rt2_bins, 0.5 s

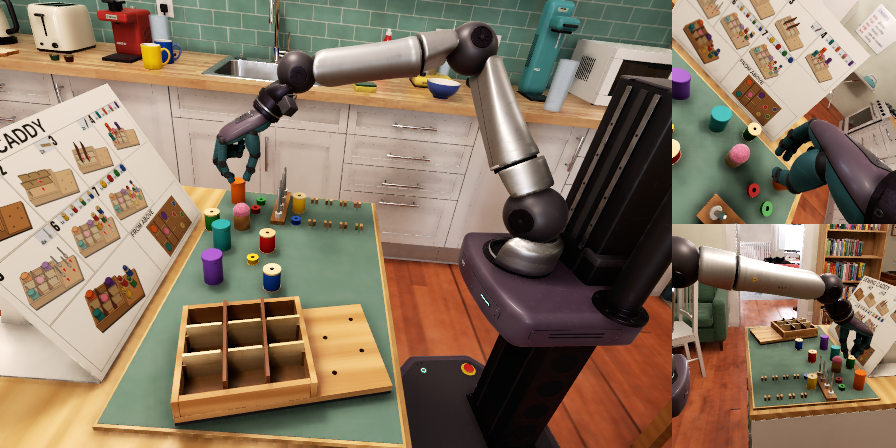R 644 -141 951, 1 1 -100, 99 13 1, 15, tips 15 32 125, 24 62 126, 7 62 126, -10 40 66, -22 39 59. Base. Camera 551 626 1310, -13 -84 -52, -99 10 10

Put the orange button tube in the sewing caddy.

0 133 102 125 127 129 128 214 128 128 128 128 128 128 128 128 128 128 128 128 128 128 128 128 128 128
